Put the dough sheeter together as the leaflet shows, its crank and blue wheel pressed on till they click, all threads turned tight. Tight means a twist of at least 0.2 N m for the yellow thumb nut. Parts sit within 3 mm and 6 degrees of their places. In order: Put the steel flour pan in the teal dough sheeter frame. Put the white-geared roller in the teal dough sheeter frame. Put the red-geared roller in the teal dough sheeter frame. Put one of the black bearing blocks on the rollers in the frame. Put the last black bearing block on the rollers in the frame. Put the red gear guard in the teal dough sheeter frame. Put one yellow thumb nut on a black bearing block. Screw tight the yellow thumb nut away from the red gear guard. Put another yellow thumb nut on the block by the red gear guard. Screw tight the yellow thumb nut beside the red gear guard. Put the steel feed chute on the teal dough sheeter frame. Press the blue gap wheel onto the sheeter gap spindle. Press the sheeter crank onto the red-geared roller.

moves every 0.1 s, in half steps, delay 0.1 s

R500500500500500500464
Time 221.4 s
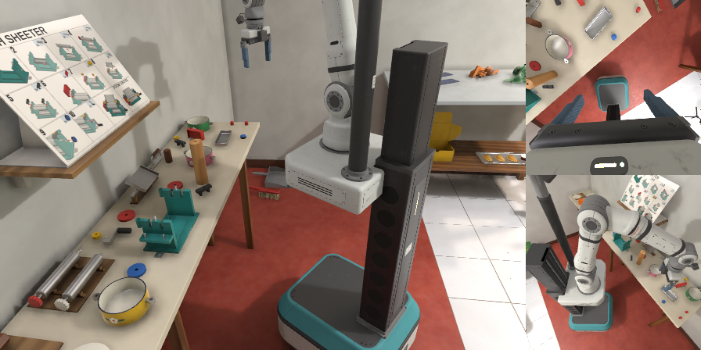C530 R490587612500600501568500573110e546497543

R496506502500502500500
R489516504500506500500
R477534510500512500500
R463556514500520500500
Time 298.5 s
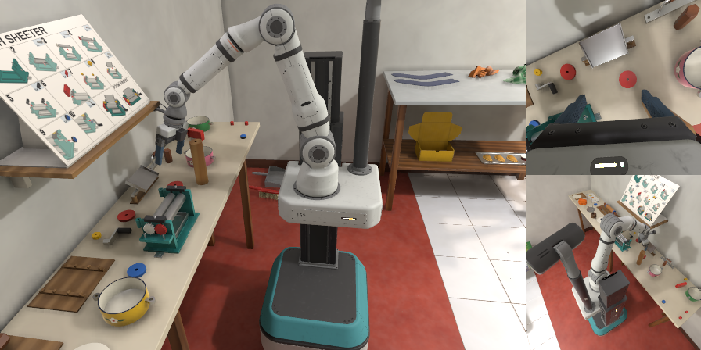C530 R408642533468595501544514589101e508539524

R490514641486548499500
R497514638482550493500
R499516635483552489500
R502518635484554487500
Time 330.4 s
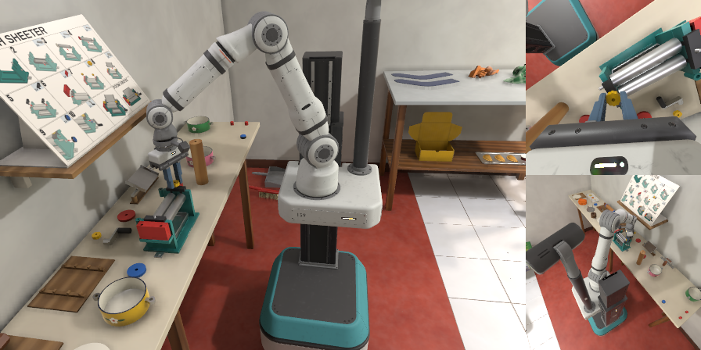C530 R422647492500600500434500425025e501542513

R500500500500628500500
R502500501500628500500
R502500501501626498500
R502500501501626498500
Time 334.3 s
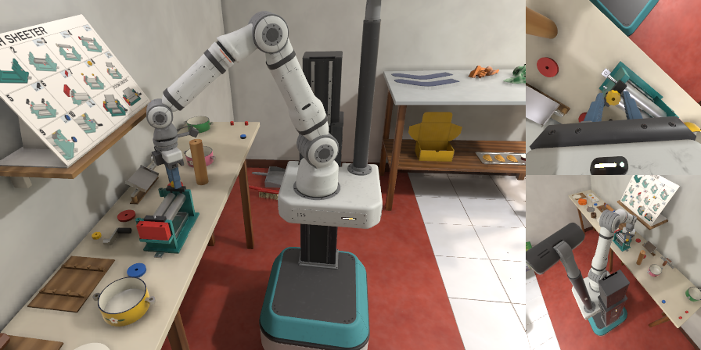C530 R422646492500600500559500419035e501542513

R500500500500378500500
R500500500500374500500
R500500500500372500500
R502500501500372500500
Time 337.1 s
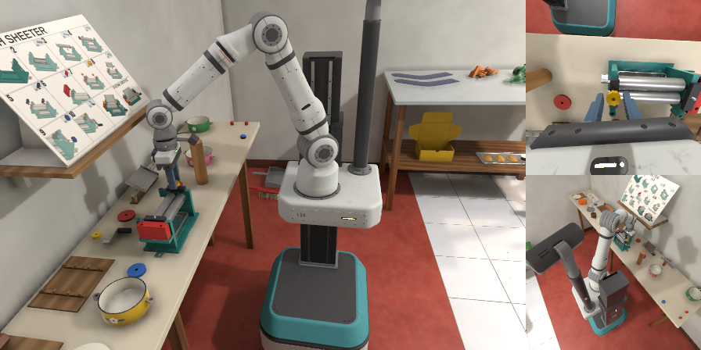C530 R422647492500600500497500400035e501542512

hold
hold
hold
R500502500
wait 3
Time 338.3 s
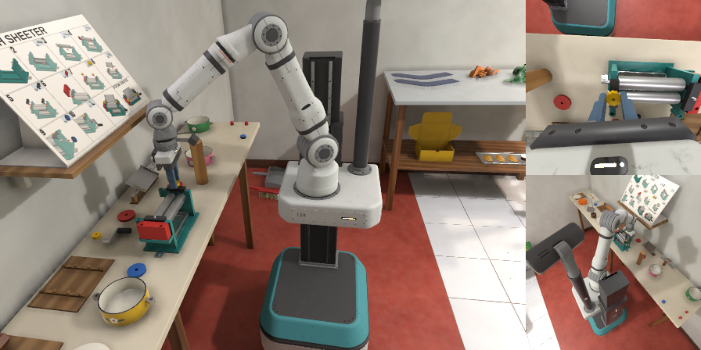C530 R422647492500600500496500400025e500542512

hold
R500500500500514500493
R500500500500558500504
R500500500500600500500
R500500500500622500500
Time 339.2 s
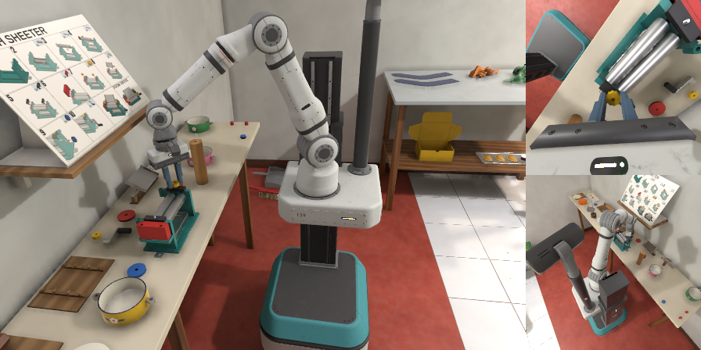C530 R422647492500600500414500449025e500542512

R502500501500626500500
R502500501500626500500
R502500501500628500500
R502500501501628498500
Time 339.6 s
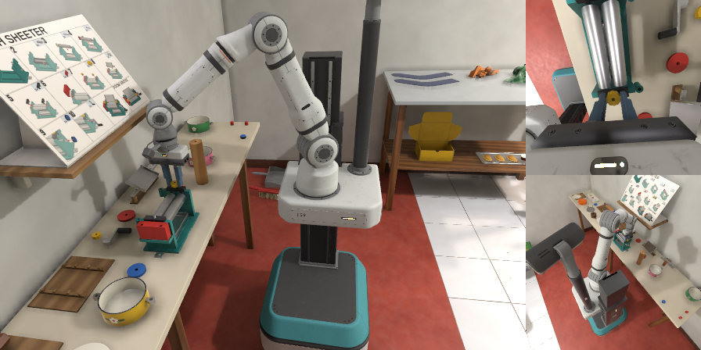C530 R421647492500600500406500533025e501542513

R502500501501628498500
R502500501501626498500
R502500501500626500500
R502500501500628500500
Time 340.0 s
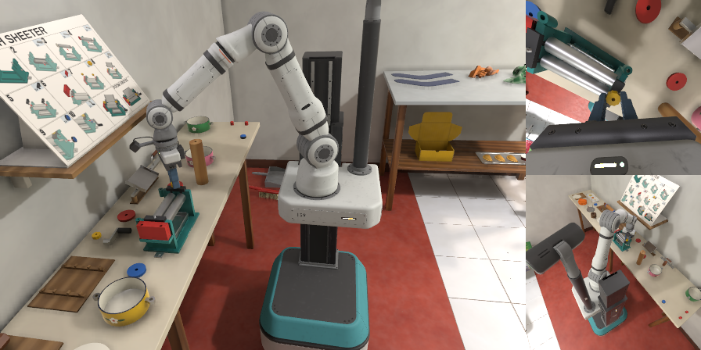C530 R421647492500600500465500594025e500542513

R502500501501628498500
R502500501501628498500
R502500501501626498500
R502500501501626498500
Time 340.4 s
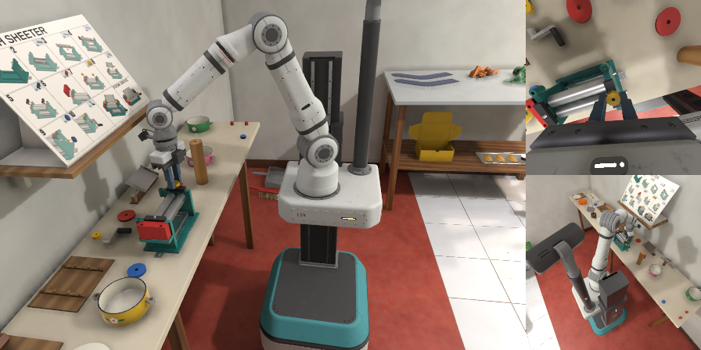C530 R421647492500600500550500587025e500542513

R500500500501628498500
R500500500501628498500
R500500500501628498500
R500498500501626498500
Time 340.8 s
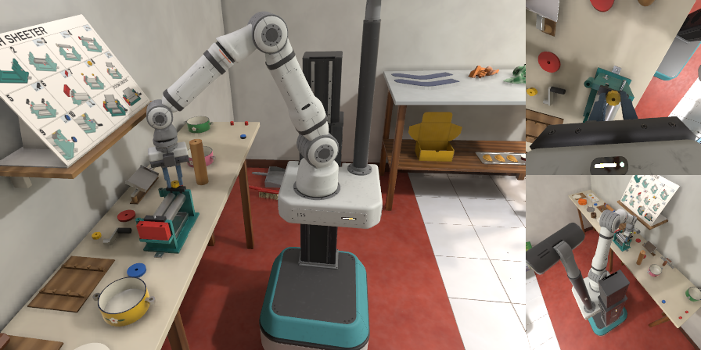C530 R422647492500600500600500506025e500542513

R500498500501626498500
R500498500501628498500
R500498500500614500500
R500498500500570500500
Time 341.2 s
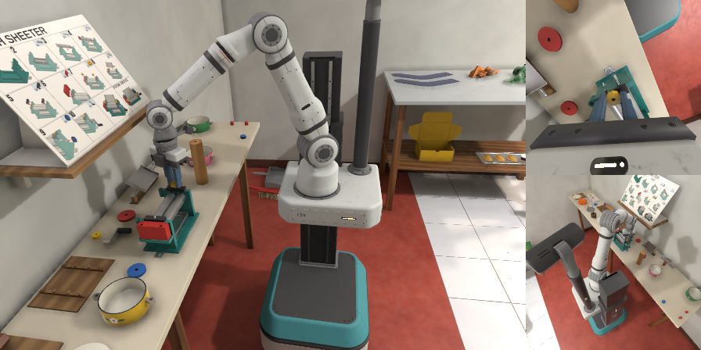C530 R422647492500600500569500428025e500542513

hold
hold
R500498500500500500510
hold
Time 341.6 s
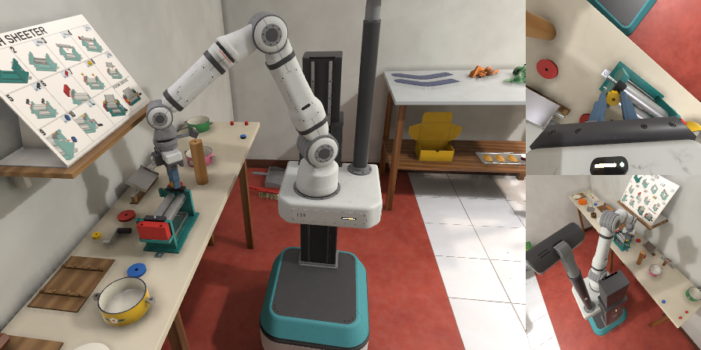C530 R422647492500600500553500415025e500542513

hold
hold
R500500500500498500500
R500500500500466500500
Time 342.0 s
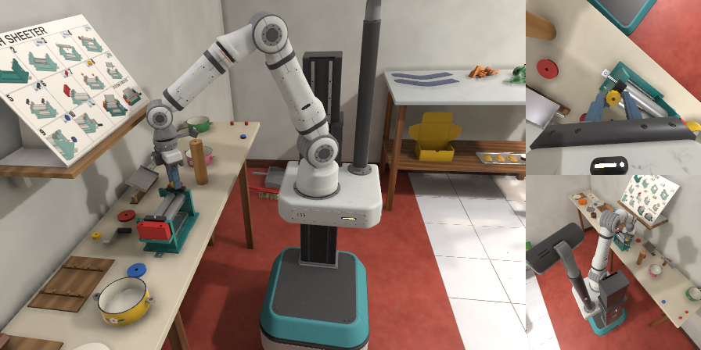C530 R422647492500600500553500415035e500542513

R500500500500418500500
R500500500500384500500
R500500500500374500500
R500500500500374500500
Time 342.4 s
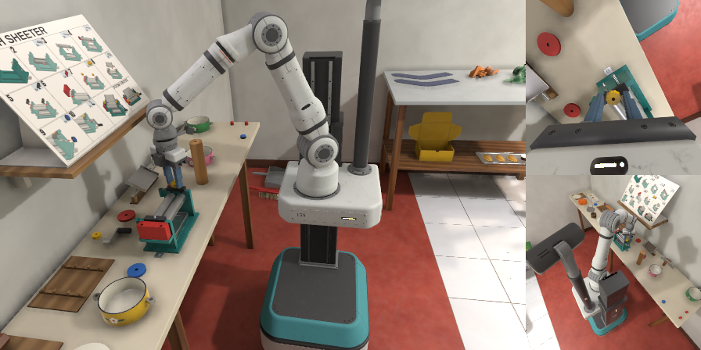C530 R421647492500600500585500448035e500542513

R500500500500374500500
R500500500500372500500
R500500500498372499500
R500500500498372499500
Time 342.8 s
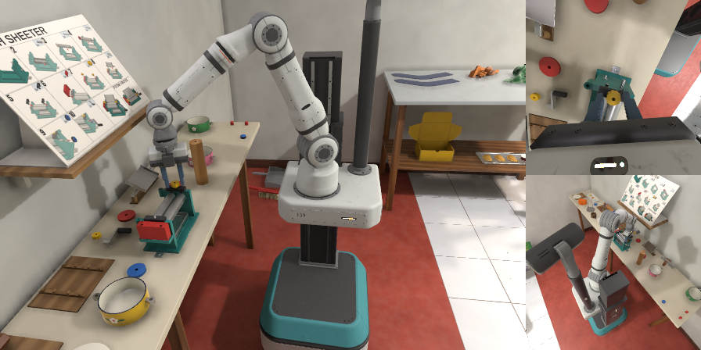C530 R421647492499600500591500542035e500542512

R500500500500374500500
R502500501500374500500
R502500501500374500500
R500500500500372500500
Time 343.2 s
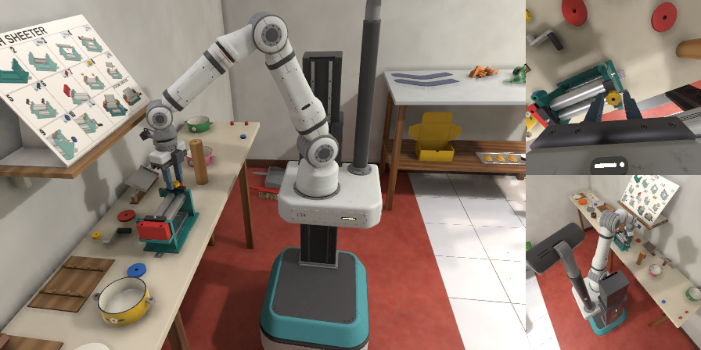C530 R422647492500600500537500593035e500542512

R500500500500372500500
R501500498500372500500
R500500500500374500500
R500500500500374500500
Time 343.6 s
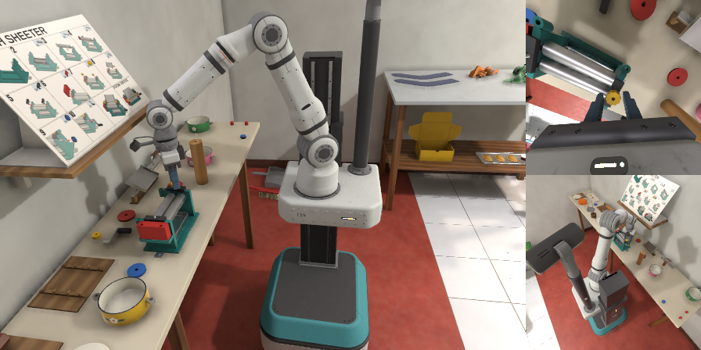C530 R422647492500600500452500588035e500542512

R500500500498374499500
R500500500498372499500
R500500500500372500500
R500500500499372502500
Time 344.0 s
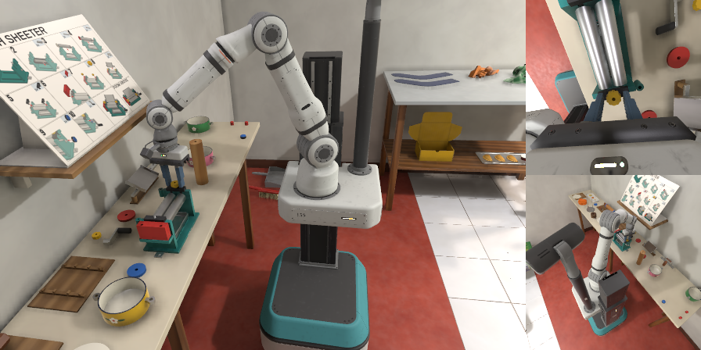C530 R422647492500600500402500520035e500542513

R500500500499374502500
R500500500500374500500
R500500500500374500500
R500500500500372500500
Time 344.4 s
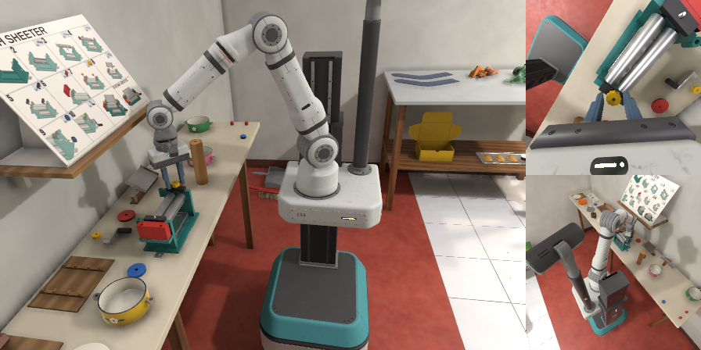C530 R422647492500600500422500437035e500542513

R499500502500374500500
R500498500500408500500
R500500500500454500500
R500500500
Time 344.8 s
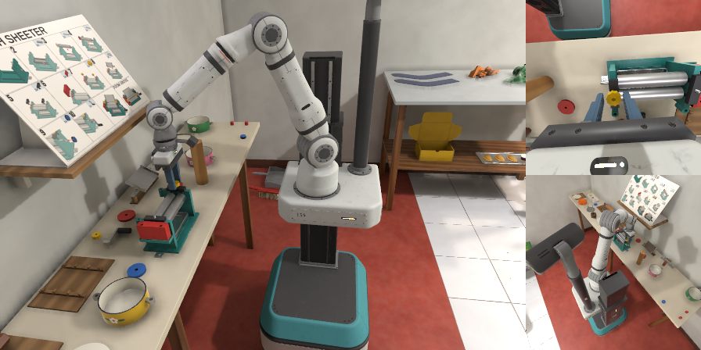C530 R422647492500600500494500400035e500542512

hold
hold
R500500500500502500484
hold
hold
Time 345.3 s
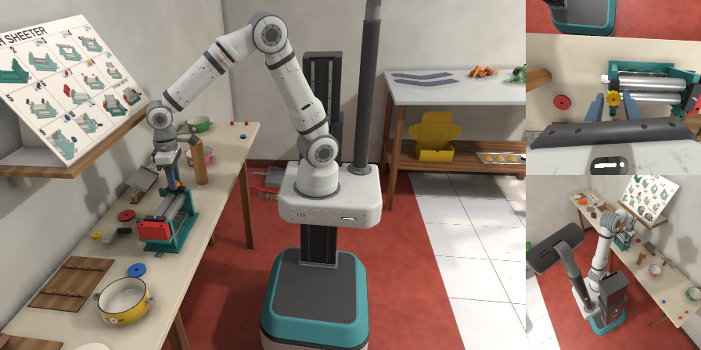C530 R422647492500600500496500400034e500542512

hold
R500500500500514500500
R500500500500558500493
R500500500500600500504
